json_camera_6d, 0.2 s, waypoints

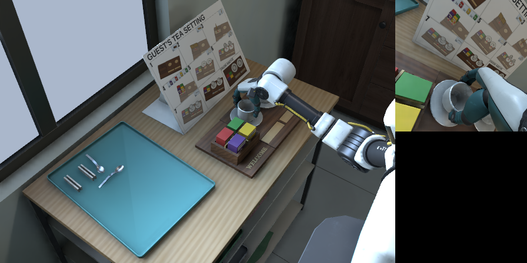R 165 -79 1443, 3 70 71, -68 -51 53, 58, tips 15 8 125, 24 81 125, 6 81 125, -11 42 56, -22 41 51. Base. Camera 1061, -1 -69 -72
{"arm": {"position": [0.165, -0.079, 1.443], "rotation": [-0.736, 0.499, -0.458, -0.677, -0.512, 0.530], "gripper": 0.058, "thumb": [0.015, 0.008, 0.125], "index": [0.024, 0.081, 0.125], "middle": [0.006, 0.081, 0.125], "ring": [-0.011, 0.042, 0.056], "little": [-0.022, 0.041, 0.051]}, "base": [0.000, 0.000, 0.000]}

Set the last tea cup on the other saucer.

{"arm": {"position": [0.165, -0.078, 1.444], "rotation": [-0.736, 0.499, -0.457, -0.676, -0.512, 0.530], "gripper": 0.044, "thumb": [0.015, 0.008, 0.125], "index": [0.024, 0.081, 0.125], "middle": [0.006, 0.081, 0.125], "ring": [-0.011, 0.042, 0.056], "little": [-0.022, 0.041, 0.051]}, "base": [0.000, 0.000, 0.000]}
